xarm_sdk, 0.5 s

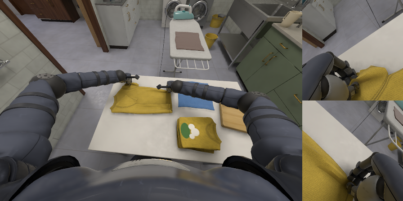R 598 -133 14, 4 0 -100, 100 0 4, 0, tips 16 45 121, 21 59 125, 4 58 124, -12 56 122, -28 59 110. L 676 172 15, 4 0 -100, -100 1 -4, 0, tips 17 -45 121, 21 -60 125, 4 -59 124, -13 -58 122, -28 -59 110. Base. Head 0 57. Camera 119 0 630, 54 0 -84, 0 -100 0
right.set_servo_cartesian([597.9, -132.9, 14.0, 177.5, 0.1, 89.8])
right.set_gripper_position(0)
right.move_thumb(16.3, 45.1, 120.5)
right.move_index(20.7, 58.7, 124.5)
right.move_middle(4.2, 58.3, 123.9)
right.move_ring(-12.3, 56.2, 121.7)
right.move_little(-27.8, 58.6, 109.6)
left.set_servo_cartesian([675.9, 172.4, 15.2, -177.8, -0.2, -90.4])
left.set_gripper_position(0)
left.move_thumb(17.4, -44.5, 120.6)
left.move_index(21.1, -59.8, 124.9)
left.move_middle(3.9, -58.6, 123.8)
left.move_ring(-12.6, -57.5, 122.1)
left.move_little(-27.9, -59.5, 109.6)
base.move(0.0, 0.0, 0.0)
head.move(0.0, 57.2)

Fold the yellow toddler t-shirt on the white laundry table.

right.set_servo_cartesian([595.6, -133.0, 12.3, 177.6, 0.1, 89.8])
right.move_thumb(18.3, 63.4, 111.8)
right.move_index(20.3, 44.2, 119.3)
right.move_middle(4.0, 51.5, 121.5)
right.move_ring(-12.3, 54.3, 121.7)
right.move_little(-27.8, 55.7, 109.6)
left.set_servo_cartesian([673.4, 172.3, 13.7, -177.9, -0.2, -90.4])
left.move_thumb(18.6, -62.2, 112.3)
left.move_index(19.8, -42.9, 119.2)
left.move_middle(4.3, -52.5, 121.7)
left.move_ring(-12.6, -53.6, 122.1)
left.move_little(-27.9, -55.5, 109.6)
head.move(-0.1, 57.2)
